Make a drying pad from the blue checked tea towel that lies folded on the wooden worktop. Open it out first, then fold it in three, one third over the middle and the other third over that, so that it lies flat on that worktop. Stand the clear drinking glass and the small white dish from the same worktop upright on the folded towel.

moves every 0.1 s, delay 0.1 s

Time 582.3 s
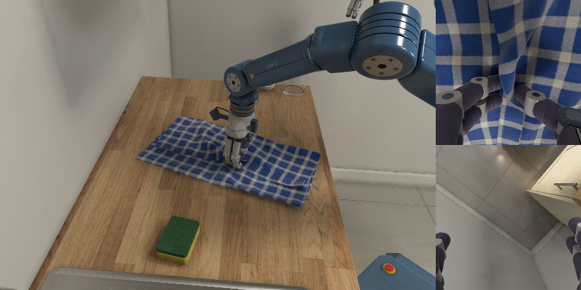C536 R632599594497600492421493439126t500425646i512574647m488574647e681569535 L515650443500600500550500587009t500514646i512489647m488487647e571550393

Lt500495500i500506500m500505500
Lt500495500i500506499m500505500
Lt500495500i500506499m500505500
Lt500494500m500505500
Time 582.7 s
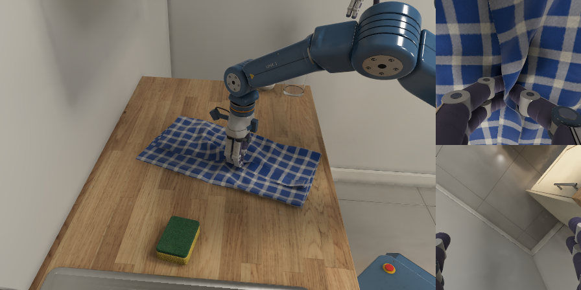C536 R632599594497600492421493439126t500425646i512574647m488574647e681569535 L515650443500600500550500587000t500509646i512495647m488492647e571550393

Lt500493499m500506499
Lt500496499i500504499m500503499
Lt500492496i500508497m500506497
Lt500489494i500511495m500509496
Lt500489495
Lm500508497
Li500510496
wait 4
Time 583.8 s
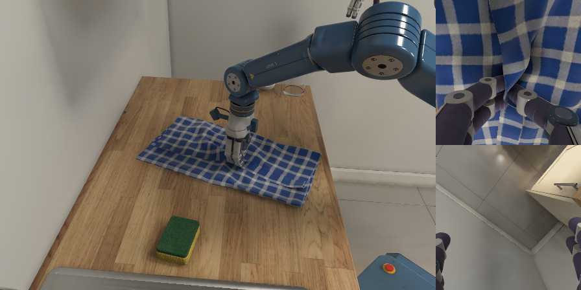C536 R632599594497600492421493439126t500425646i512574647m488574647e681569535 L515650443500600500550500587000t500508647i512496648m488495647e571550393

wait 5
L502497495
L502490493
L501482491
L501477488
L500478486
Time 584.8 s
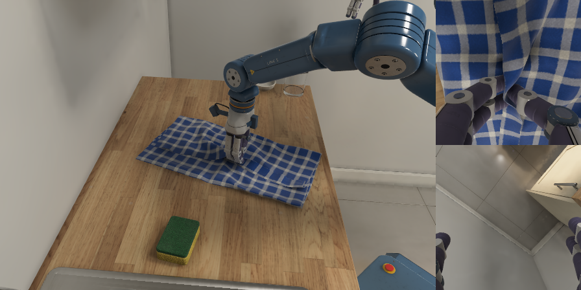C536 R632599595497600492421493439126t500425646i512574647m488574647e681569535 L514645442500600500550500587000t500507647i512496648m488495647e572549391

L501486488
hold
hold
hold
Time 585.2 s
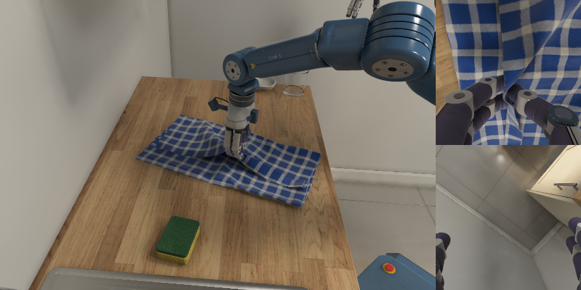C536 R632599594497600492421493439126t500425646i512574647m488574647e681569535 L514641440500600500550500587000t500508647i512496648m488495647e573548387

hold
hold
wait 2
L500500487502500497500
L497501478505500494500
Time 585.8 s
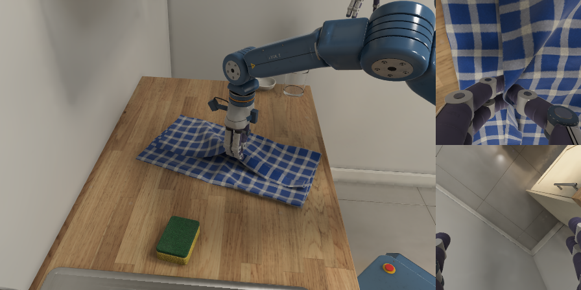C536 R632599594497600492421493439126t500425646i512574647m488574647e681569535 L514641440500600500550500587000t500508647i512496648m488495647e573548388

L495506474507499492500
L496511475507499491500
L498514481505499492500
L501514487504500494500
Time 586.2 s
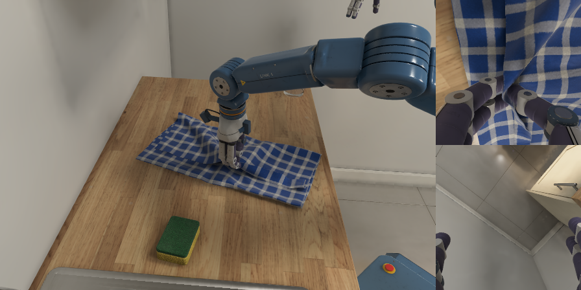C536 R632599594497600493421493439126t500425646i512574647m488574647e681569535 L511644433510599509549487586000t500507647i512496648m488495647e570555381

L503508493
hold
L504498495500499500500
hold
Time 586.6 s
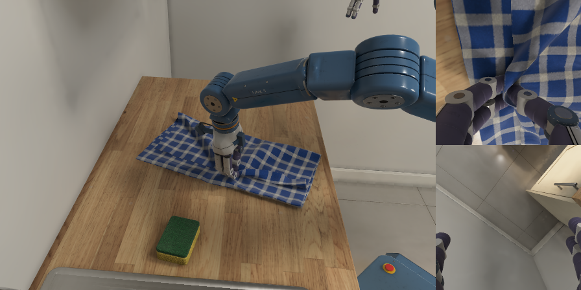C536 R632599595497600492421493439126t500425646i512574647m488574647e681569535 L510648431515598513549481585000t500507647i512496648m488495647e569559381

hold
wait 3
Lt500490496i500509496m500506497
Lt500499498i500500498m500499499
Lt500511499i500488499m500487500
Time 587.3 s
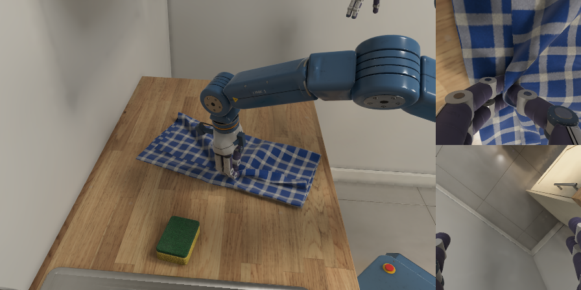C536 R632599594497600492421493439126t500425646i512574647m488574647e681569535 L510648431515598513548481585000t500507647i512495648m488495647e569559381

Lt500517499i500481499m500482500
Lt500517500i500482500m500483500
Lt500510500m500490500
hold
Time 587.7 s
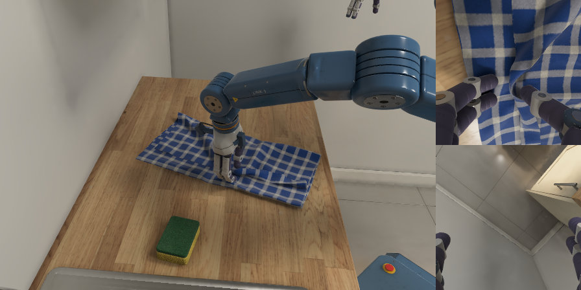C536 R632599594497600492421493439126t500425646i512574647m488574647e681569535 L510648431515598513548481585028t500523646i512479647m488478647e569559381

Lt500501500
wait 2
L504498493498500501500
L504498491494500504500
L503498488490499507500
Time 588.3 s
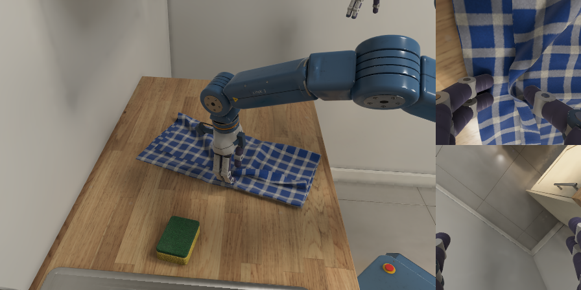C536 R632599594497600492421493439126t500425646i512574647m488574647e681569535 L510648431514598512549482585033t500526646i512476647m488476647e569559381

L503498487488499509500
L503498487488500509500
L503498487487500510500
L504498487487500509500
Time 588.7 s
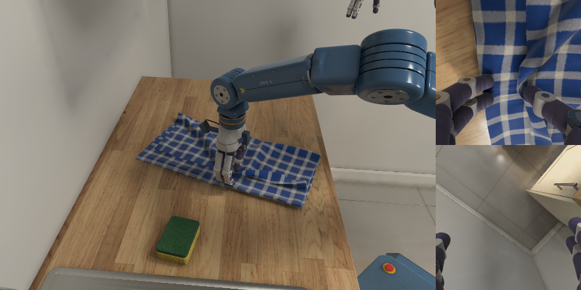C536 R632599594497600492421493439126t500425646i512574647m488574647e681569534 L510648428503600497550501587032t500526646i512476647m488476647e570556381

L509498487487500506500
L514497487487500503500
L516496488487499502500
L518497488488499500500
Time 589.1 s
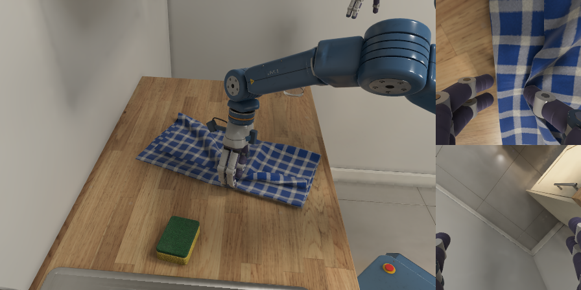C536 R632599594497600493421493439126t500425646i512574647m488574647e681569534 L512648424493598479549521584033t500526646i512476647m488476647e571553383

L519498489491499497500
L521499490493498494500
L521499490495498493500
L521499490495498492500
